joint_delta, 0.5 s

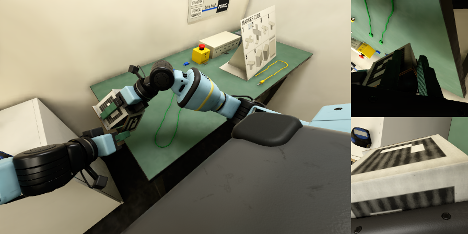R joints 74 34 -38 109 70 -66 35, 565 -83 880, 35 72 -60, 37 -70 -62, 92. L joints 131 24 -117 117 -145 28 -81, 490 -60 853, 37 -69 -62, 61 68 -40, 24. Torso joints 340. Base. Camera 196 -47 1235, 50 -40 -77, -62 -78 0

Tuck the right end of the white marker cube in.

R504500500505497498506493 L522506483482526466444498 T496 B500500500
